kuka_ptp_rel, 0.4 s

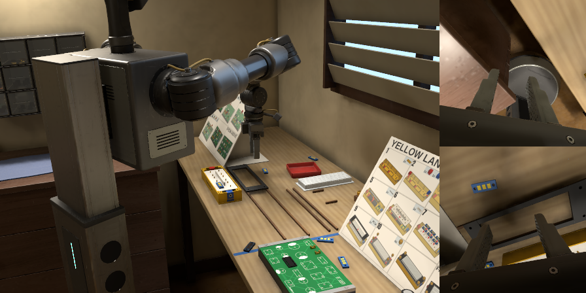R joints 98 -4 -116 78 -66 14 28, 536 -4 866, -2 0 -100, -58 -82 1, 58. L joints 103 48 -118 137 -71 -7 8, 369 304 882, 0 0 -100, 21 -98 0, 37. Torso joints 712. Base. Camera -565 -1069 1415, 62 71 -32, 74 -67 -6

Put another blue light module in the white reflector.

R: PTP_REL {A1 -4.85, A2 -5.01, A3 -5.13, A4 -16.84, A5 2.30, A6 4.28, A7 -7.76}
R: GRIP(60.9)
L: PTP_REL {A1 0.05, A2 -0.18, A3 0.02, A4 0.20, A5 -0.06, A6 -0.04, A7 0.38}
